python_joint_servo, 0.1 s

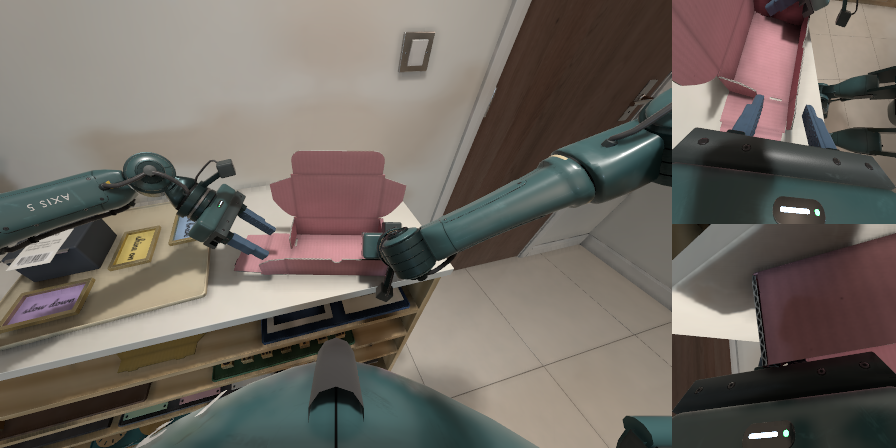R joints 108 25 -131 123 -146 70 -59, 484 -108 29, 74 -1 -68, 2 100 0, 9. L joints 81 62 -85 109 -60 58 -55, 429 142 90, 0 -70 -71, -100 1 0, 55. Torso joints 348. Base. Head 0 43. Camera 112 0 432, 73 0 -68, 0 -100 0
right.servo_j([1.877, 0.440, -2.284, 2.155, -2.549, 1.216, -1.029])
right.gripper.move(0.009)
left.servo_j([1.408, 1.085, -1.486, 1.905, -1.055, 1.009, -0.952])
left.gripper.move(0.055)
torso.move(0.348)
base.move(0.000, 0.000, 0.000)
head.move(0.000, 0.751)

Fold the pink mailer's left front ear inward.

right.servo_j([1.881, 0.441, -2.284, 2.157, -2.547, 1.217, -1.031])
right.gripper.move(0.000)
left.servo_j([1.437, 1.216, -1.543, 2.072, -1.055, 0.964, -0.937])
torso.move(0.347)
head.move(0.002, 0.751)
